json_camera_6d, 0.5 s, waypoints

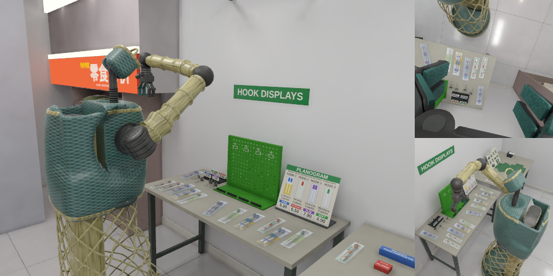R -391 -269 1961, -2 98 21, -63 -17 75, 112. Base. Camera 798, 2 -98 -21
{"arm": {"position": [-0.391, -0.269, 1.961], "rotation": [-0.774, 0.117, -0.622, -0.633, -0.174, 0.755], "gripper": 0.112}, "base": [0.000, 0.000, 0.000]}

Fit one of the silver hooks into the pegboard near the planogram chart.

{"arm": {"position": [-0.392, -0.269, 1.961], "rotation": [-0.774, 0.118, -0.622, -0.633, -0.173, 0.755], "gripper": 0.112}, "base": [0.000, 0.000, -0.037]}
